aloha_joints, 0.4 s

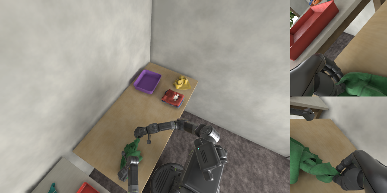R joints 35 23 -42 112 23 -83 30, 476 -70 149, 8 3 -100, 93 35 8, 0, tips 16 43 124, 21 56 126, 3 44 124, -13 47 121, -28 49 109. L joints 43 29 -68 93 20 -110 124, 447 219 16, 0 0 -100, -30 -95 0, 9, tips 15 -33 124, 21 -59 125, 4 -56 126, -12 -53 122, -27 -56 109. Torso joints 346. Base. Camera 178 327 1383, 30 -52 -80, -86 -51 0
[0.758, 0.512, -1.179, 1.624, 0.348, -1.916, 2.163, 0.10, 0.015, -0.033, 0.124, 0.021, -0.059, 0.125, 0.004, -0.056, 0.126, -0.012, -0.053, 0.122, -0.027, -0.056, 0.109, 0.617, 0.408, -0.736, 1.959, 0.400, -1.442, 0.525, 0.00, 0.016, 0.043, 0.124, 0.021, 0.056, 0.126, 0.003, 0.044, 0.124, -0.013, 0.047, 0.121, -0.028, 0.049, 0.109, 0.346, 0.000, 0.000, 0.000]

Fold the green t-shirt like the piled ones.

[0.755, 0.511, -1.183, 1.618, 0.345, -1.912, 2.164, 0.00, 0.015, -0.042, 0.125, 0.021, -0.051, 0.125, 0.004, -0.047, 0.126, -0.012, -0.048, 0.122, -0.028, -0.050, 0.109, 0.618, 0.408, -0.736, 1.958, 0.400, -1.442, 0.525, 0.00, 0.019, 0.075, 0.107, 0.019, 0.034, 0.116, 0.005, 0.038, 0.120, -0.013, 0.047, 0.121, -0.028, 0.049, 0.109, 0.346, 0.000, 0.000, 0.000]
